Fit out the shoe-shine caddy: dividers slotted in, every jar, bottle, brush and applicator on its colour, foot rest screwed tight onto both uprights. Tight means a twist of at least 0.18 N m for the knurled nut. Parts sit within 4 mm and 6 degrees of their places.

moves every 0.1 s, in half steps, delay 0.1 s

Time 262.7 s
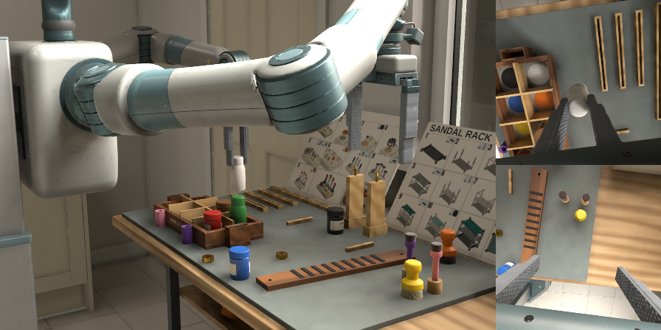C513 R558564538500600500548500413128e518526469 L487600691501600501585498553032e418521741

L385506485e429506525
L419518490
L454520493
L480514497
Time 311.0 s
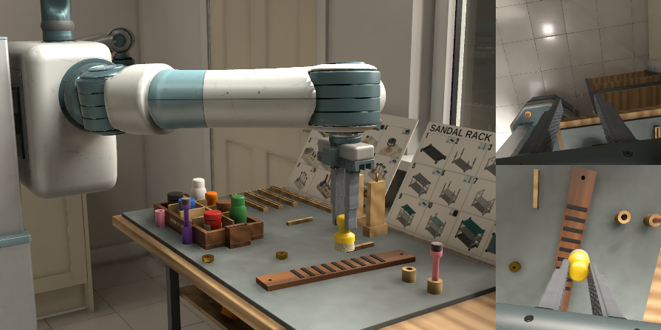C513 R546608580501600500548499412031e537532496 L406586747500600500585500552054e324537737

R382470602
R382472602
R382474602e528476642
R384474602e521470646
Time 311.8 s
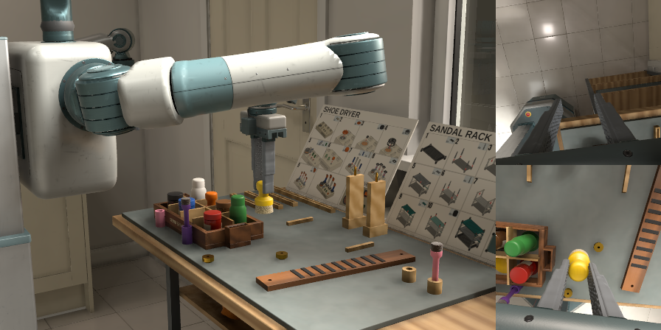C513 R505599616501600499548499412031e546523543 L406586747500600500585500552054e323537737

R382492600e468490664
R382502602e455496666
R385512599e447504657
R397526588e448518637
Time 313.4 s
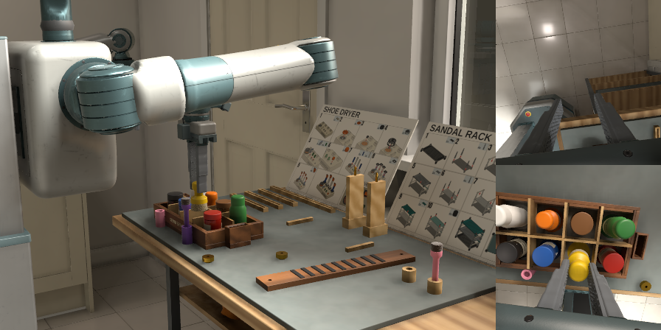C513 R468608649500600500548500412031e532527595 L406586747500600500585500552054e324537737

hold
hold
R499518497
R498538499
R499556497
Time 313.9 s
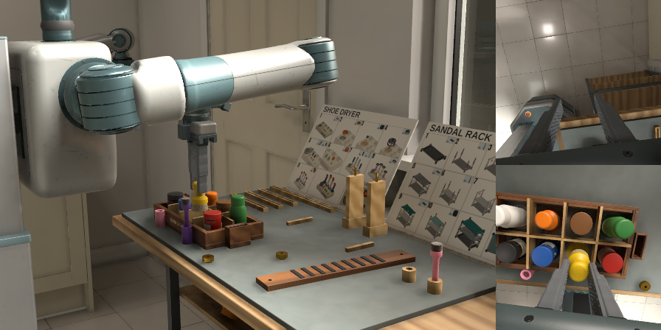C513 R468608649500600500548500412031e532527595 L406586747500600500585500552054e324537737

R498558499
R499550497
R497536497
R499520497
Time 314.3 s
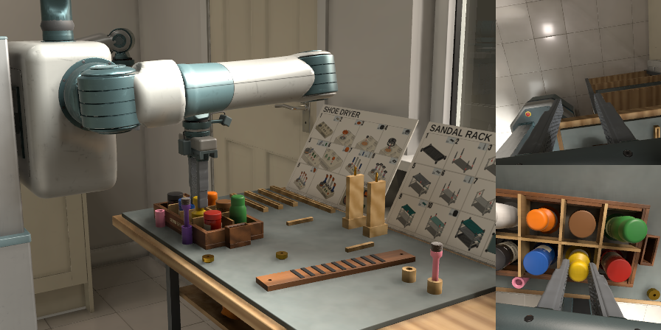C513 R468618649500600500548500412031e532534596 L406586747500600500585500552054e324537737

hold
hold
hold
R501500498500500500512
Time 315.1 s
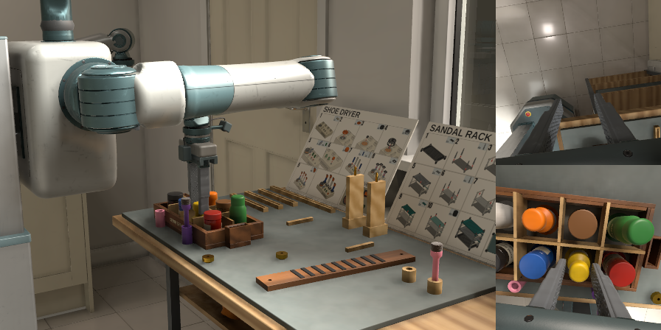C513 R468621649500600500548500412043e532536596 L406586747500600500585500552054e324537737

R499462497
R504446493
R516440484
R541446465
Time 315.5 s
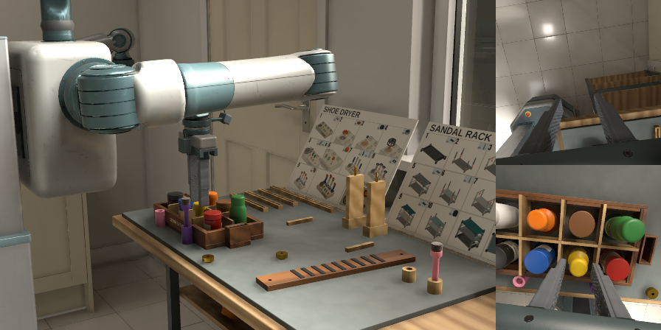C513 R468615648500600500548500412043e532533596 L406586747500600500585500552054e324537737

R575452441e544462405
R601460420e553468372
R615468408e551474353
R618476405500500500500
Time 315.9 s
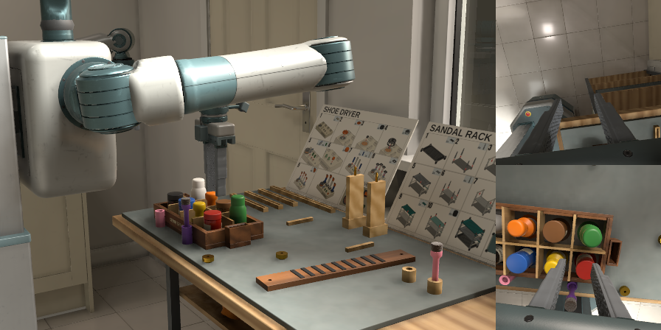C513 R482606638500600500548500412043e539526581 L406586747500600500585500552054e324537737

R620480405
R620482405
R623484404e512496344
R623486402
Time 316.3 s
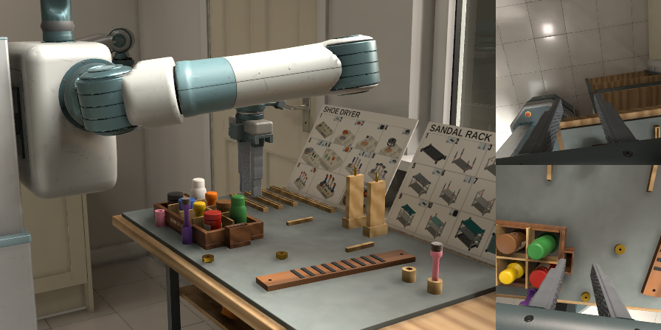C513 R503603622499600501549501413043e546525553 L406586747500600500585500552054e323537737

R623488402
R621490401
R623492404e480506375
R623494404e475504384
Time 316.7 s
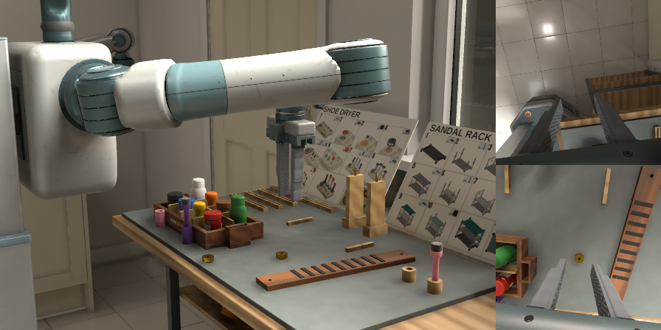C513 R525601605499600500549501413043e545525525 L406586747500600500585500552054e323538737

R623494404
R623496404
R623496404
R623498404
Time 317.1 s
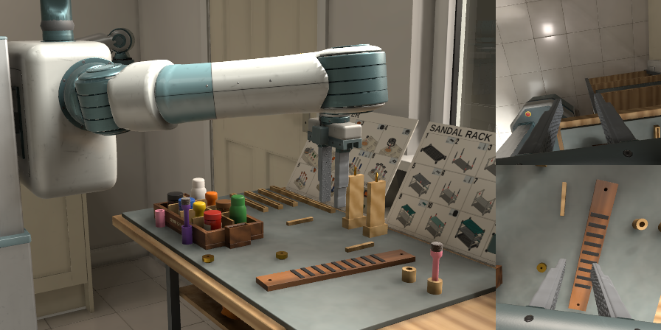C513 R547600589499600500548501413043e540527506 L406586747500600500585500552054e323537736

R623500402e474508439
R623504404e479504455
R623506404
R617508408
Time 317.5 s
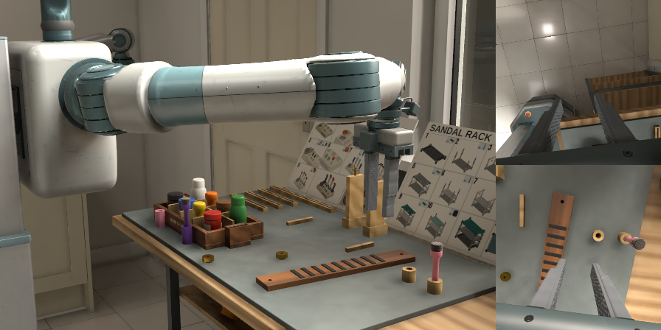C513 R568601572499600501549501413043e536529494 L406586746500600500585500552054e323537736

R609512414
R590518431
R565522450
R539520471
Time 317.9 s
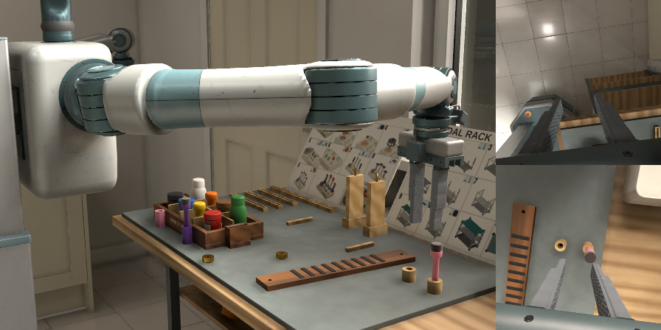C513 R587603557499600501548501413043e534531491 L406586746500600500585500552054e323538737

R520512485
R506504496
hold
hold
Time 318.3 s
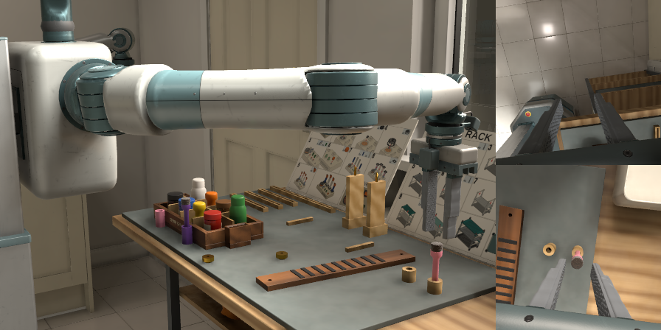C513 R590606555500600500548500413043e534532491 L406586746500600500585500552054e323538737

hold
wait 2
R497498501
hold
hold
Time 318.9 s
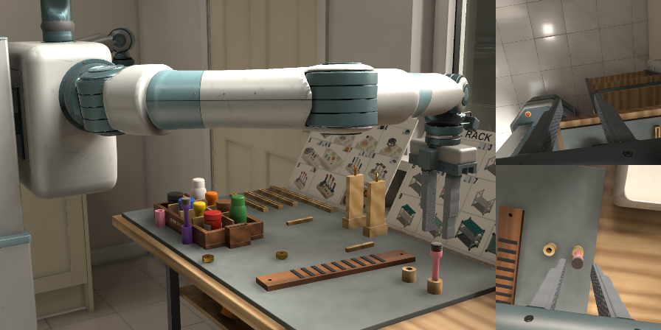C513 R590606555500600500548500413043e534532491 L406586746500600500585500552054e323538737

hold
R496518499
R494536498
R494556498
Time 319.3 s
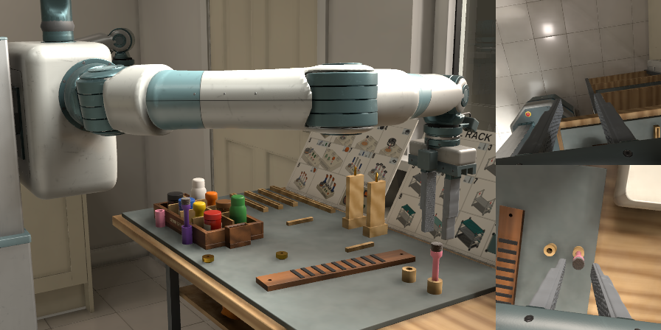C513 R590607555500600500548500413043e534532491 L406586746500600500585500552054e323538737

R499560497e503514505
R499554497
R499542497
R498526499
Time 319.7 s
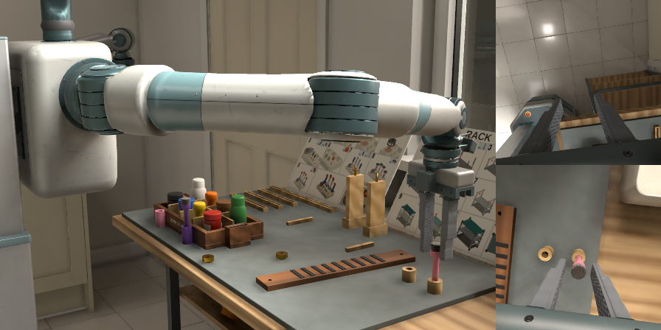C513 R590617555500600500548500412043e535535492 L406586746500600500585500552054e323537737

hold
hold
hold
R498496499501500498475
hold
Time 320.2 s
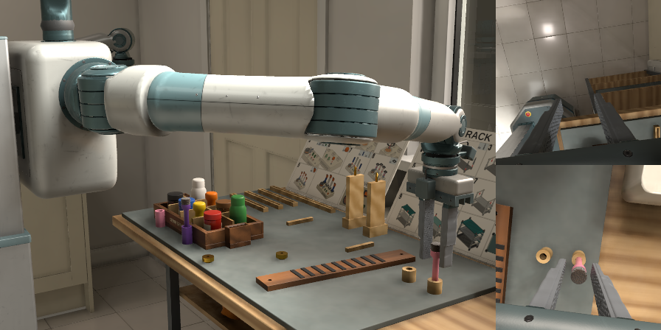C513 R590620555500600500548500413043e535536492 L406586746500600500585500552054e323537736

hold
hold
R499496497
R499476497500500500495
R496454499
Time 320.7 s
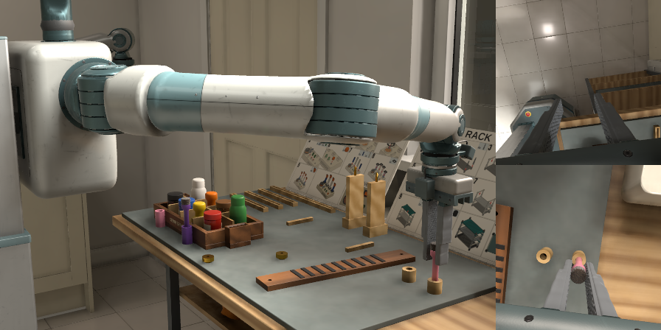C513 R590620555501600500548500413022e535536491 L406586746500600500585500552054e323537736

R489442507
R473444516
R442448540
R414452562
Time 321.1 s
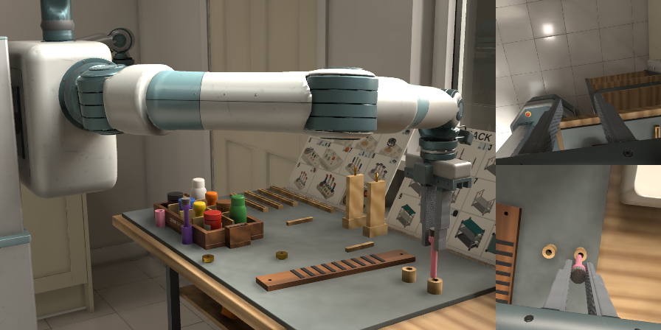C513 R588612556501600500548500412022e534534491 L406586746500600500585500552054e323537736

R391456582
R378462588e512476527
R373468588
R373470590
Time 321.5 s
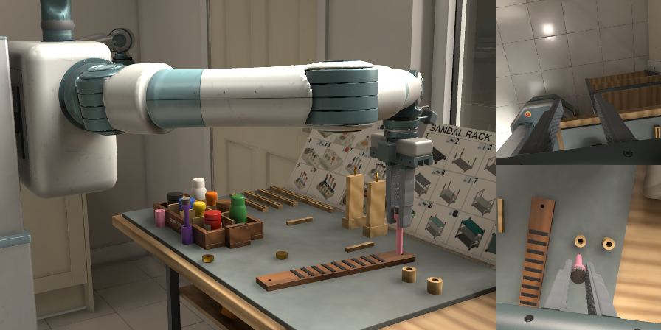C513 R572604569502600500548499413022e535531492 L406586746500600500585500552054e323537737

R373472590
R373474590
R373478590e529476577
R372478592e530474592
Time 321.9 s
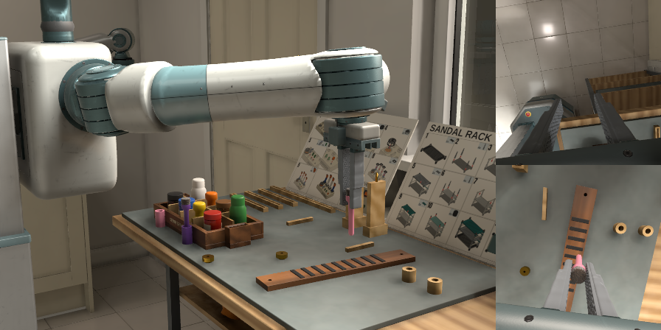C513 R550599585502600500548499412022e538527501 L406586747500600500585500552054e324538737

R372480592e529472602
R372482592e527474616
R373484590e521474627
R373484590e516474636
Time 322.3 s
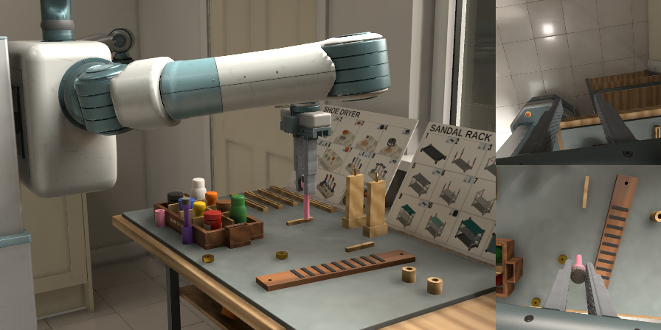C513 R528596601501600500548499412022e543522518 L406586747500600500585500552054e323537737

R373486590e509478644
R371486590e497474653
R371490590e487476658
R373492590e476478661
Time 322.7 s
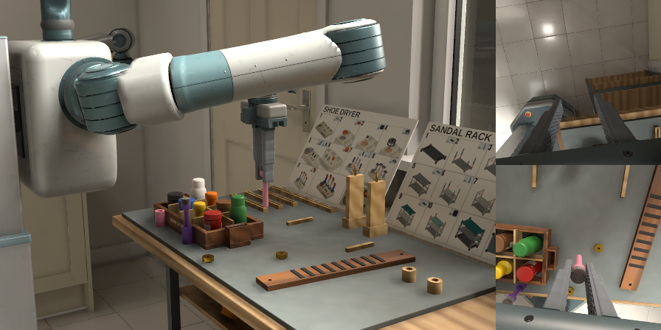C513 R506593618501600500548499412022e545517544 L406586747500600500585500552054e323537736

R373494590
R373498590
R373502589
R373504589e435496651
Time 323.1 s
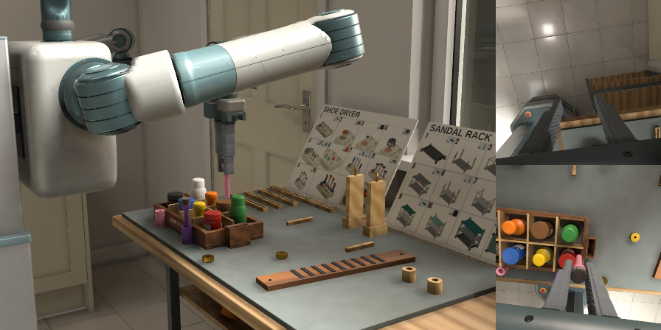C513 R483592634501600499548499413022e540513573 L406586747500600500585500552054e323537737

R373508589e427498644
R373514589e418504639
R376526587e411516633
R382538583
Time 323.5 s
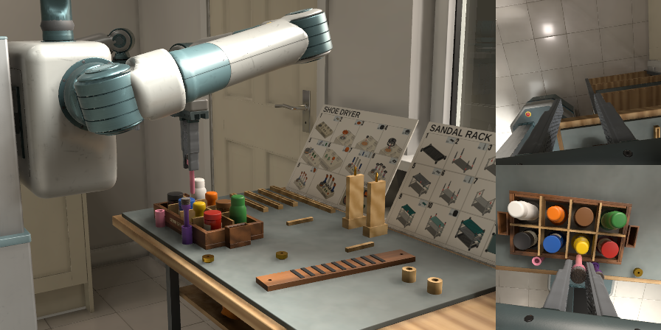C513 R461594650501600499548499412022e527513599 L406586747500600500585500552054e324537737

R401550570
R423558552
R456554532
R478542514
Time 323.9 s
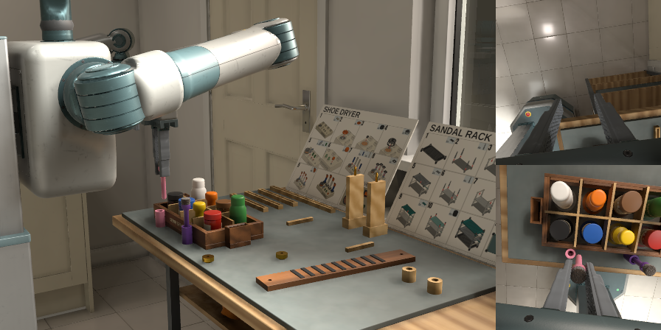C513 R442602664501600499548499413022e512518619 L406586747500600500585500552054e324537737

R494524504
hold
hold
R499498497
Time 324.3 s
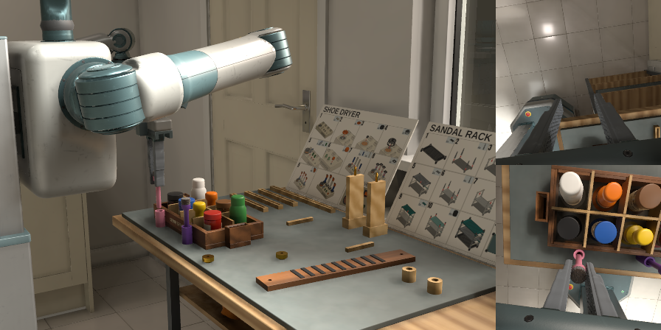C513 R440608666501600500548500413022e510522622 L406586747500600500585500552054e324537737

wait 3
R501498496
R502498494
hold
hold
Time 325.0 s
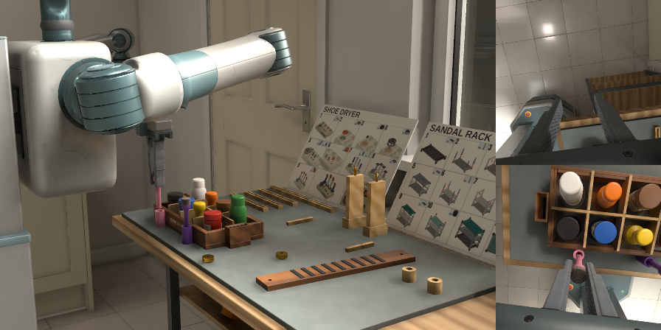C513 R440608666501600500548500413022e510522621 L406586747500600500585500552054e324537737

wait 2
R501502498
R501508498
R501512498
R501512498
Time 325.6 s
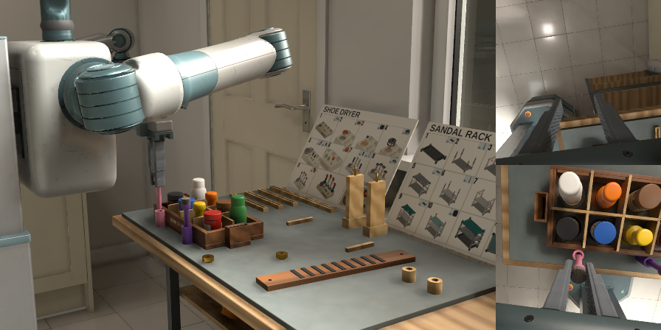C513 R440609666501600500548500413022e510522621 L406586747500600500585500552054e324537737

R501512498
R499512497
R499512497
R499512497
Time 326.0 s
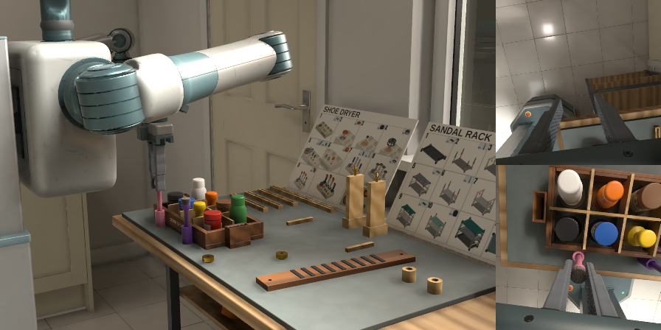C513 R440611666501600500548500413022e510524622 L406586747500600500585500552054e324537737

R501512498
R499512497
R499512497
R499514497
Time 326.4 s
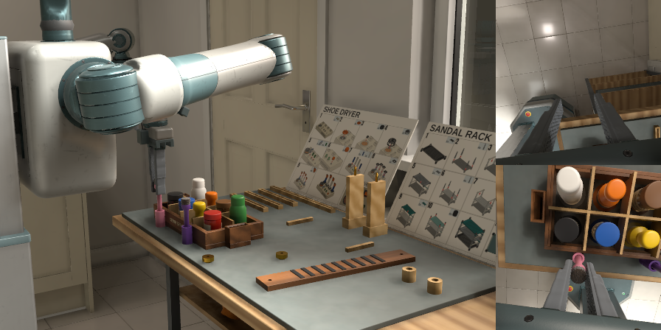C513 R440613666501600500548500413022e510526622 L406586747500600500585500552054e324537737

R499514497
R499512497
R501512498
R501508498502500501500
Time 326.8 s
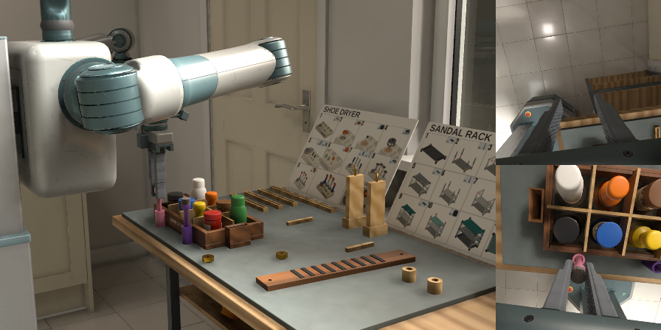C513 R440616666501600500548500413022e510527622 L406586747500600500585500552054e324537737

hold
hold
hold
R499500497500500500514
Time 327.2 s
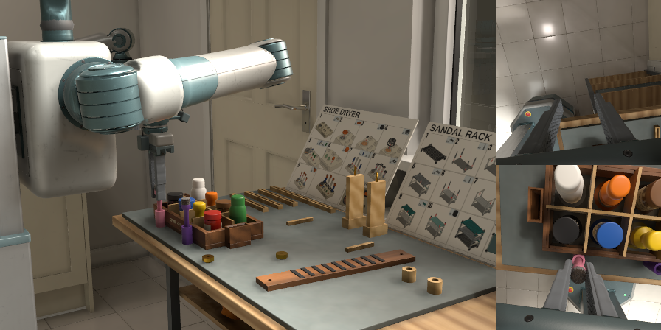C513 R440617666500600501548500413022e510528622 L406586747500600500585500552054e324537737

hold
hold
hold
R499484496
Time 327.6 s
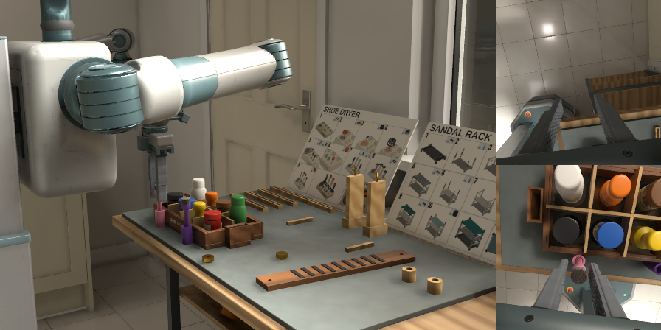C513 R440617666500600500548500413036e510528622 L406586747500600500585500552054e324537737

R501458498
R503436499
R507430498
R527436494
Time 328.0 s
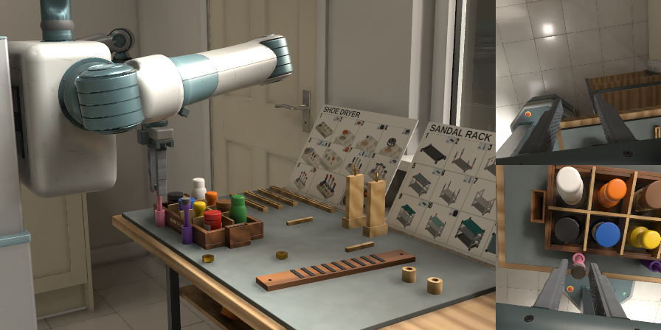C513 R441612666500600501548500413036e510525621 L406586747500600500585500552054e324537737

R568446493
R608456494500498500500
R637462493e573480415
R651466491
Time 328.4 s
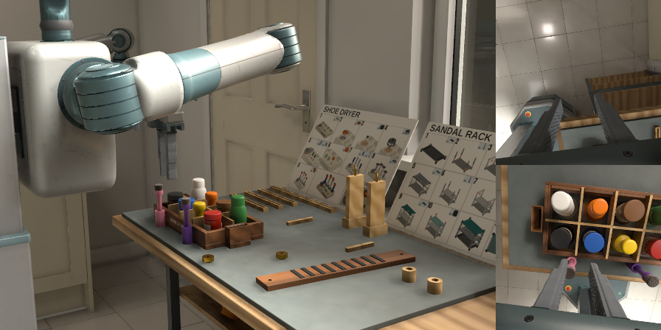C513 R450602665500600501549500413036e517519614 L406586747500600500585500552054e324537737

R655470491500498500500
R655472491
R657476491
R657478491
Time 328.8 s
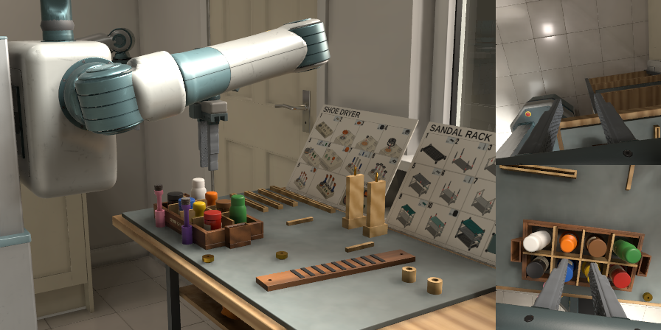C513 R477596665499600501550501413036e529518597 L406586747500600500585500552054e324537737

R657480491499498497500
R657480491e528502442
R657480491501498498500e523502449
R657482491501498498500e518504458
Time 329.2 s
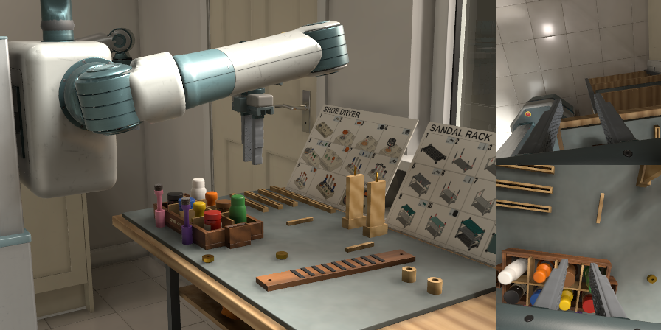C513 R505593663499600500551500414036e536519584 L406586747500600500585500552054e323537737

R657484491e513504466
R657486491501498498500
R659486492
R652490492
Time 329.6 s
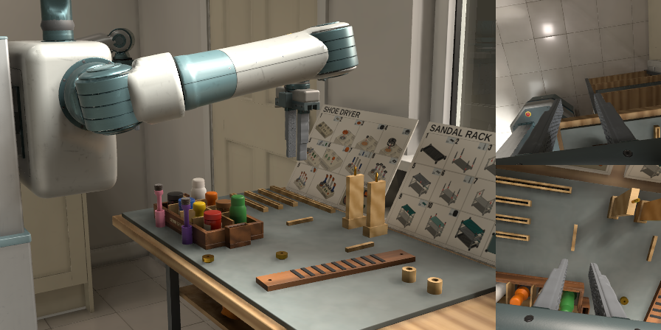C513 R533590662499600500552501414036e539519577 L406586747500600500585500552054e323537736

R644496491
R623502492
R592510495
R558512498
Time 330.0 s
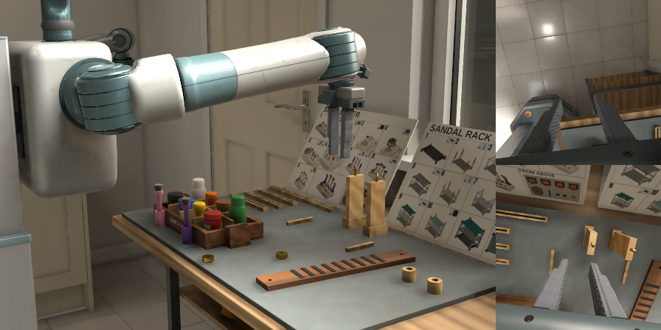C513 R559590661499600500552501415036e540522577 L406586747500600500585500552054e323537736

R528508499
hold
hold
hold
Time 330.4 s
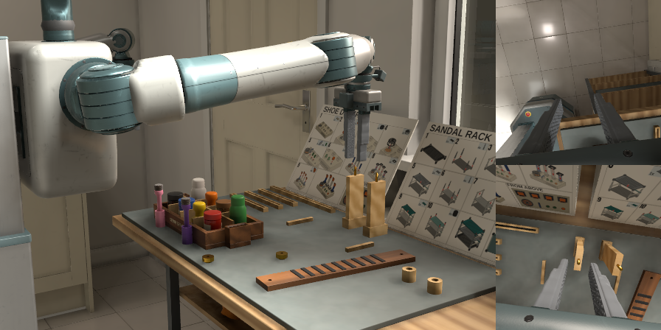C513 R566591661500600500552500415036e539524579 L406586747500600500585500552054e323537736

hold
hold
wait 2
R497520497
R499544497
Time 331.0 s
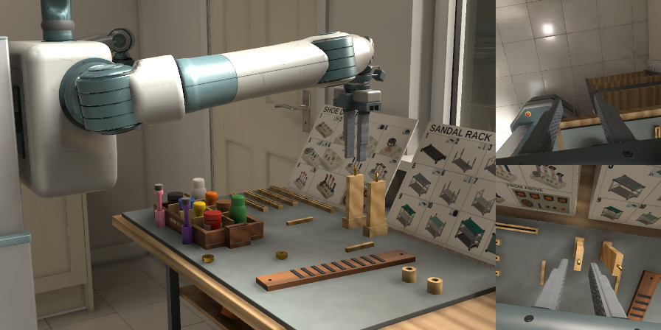C513 R566591661500600500552500415036e539524579 L406586747500600500585500552054e323537736

R499568497
R499578496
R499582497
R499582496
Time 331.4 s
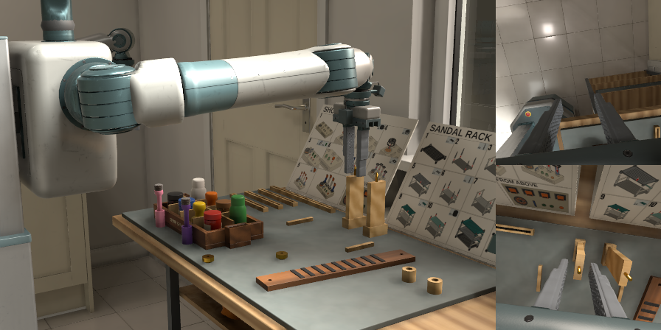C513 R566603661500600500552500415036e540529580 L406586747500600500585500552054e323537736

R499580497
R499578497
R499568497
R499554497
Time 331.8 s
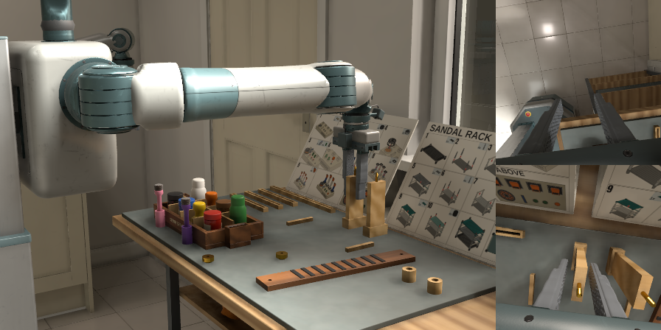C513 R566618661500600500552500415036e540538580 L406586747500600500585500552054e323537736

R499532497
R499514497
hold
hold
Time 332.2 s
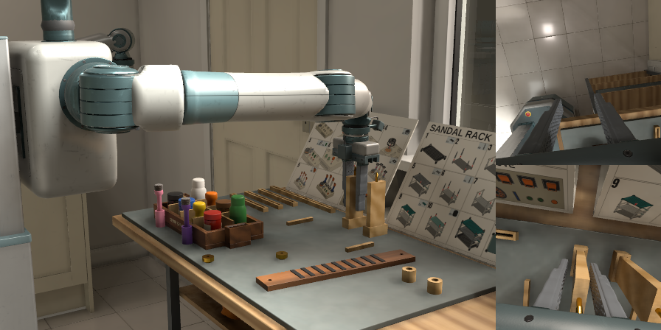C513 R566623661500600500552500415036e540542581 L406586747500600500585500552054e323537736

hold
R499498497500500500471
hold
hold
hold
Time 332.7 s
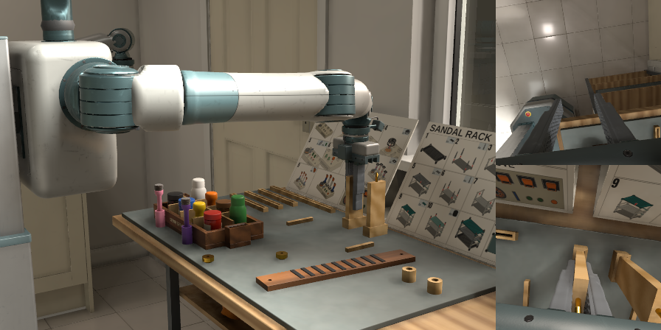C513 R566624661500600500552500415013e540542581 L406586747500600500585500552054e323537736

R499484497
R499462497
R499438497
R497422497
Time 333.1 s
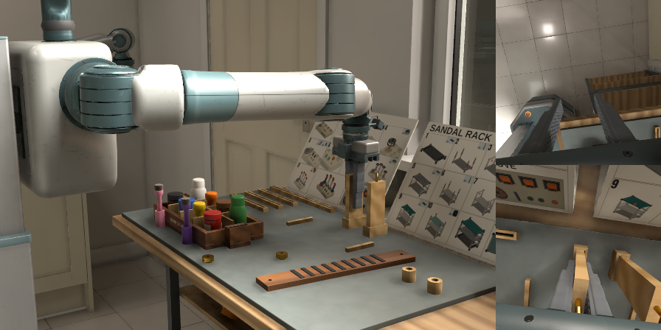C513 R566622661500600500552500415013e540541581 L406586747500600500585500552054e323537736

R480420502
R453426509e497456503
R419432521e493452515
R388436532
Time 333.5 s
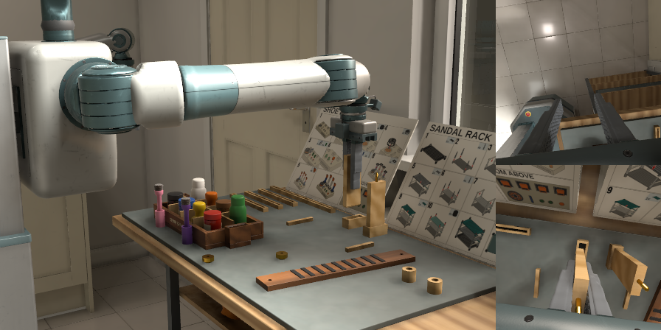C513 R563609662500600500552500415013e540533579 L406586747500600500585500552054e323537736

R368438536
R356440539
R354444540
R356448540
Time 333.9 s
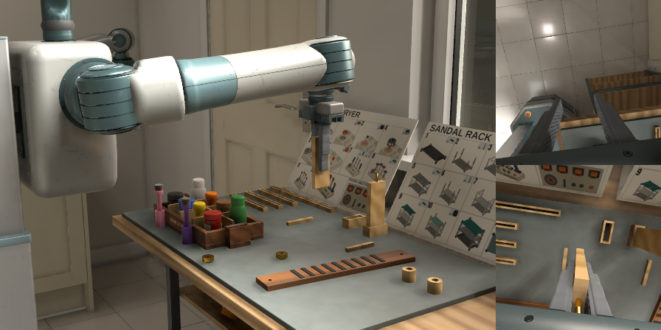C513 R542598668501600500552500415013e538525583 L406586747500600500585500552054e323537736

R354452540
R351456541
R351458541
R351462541
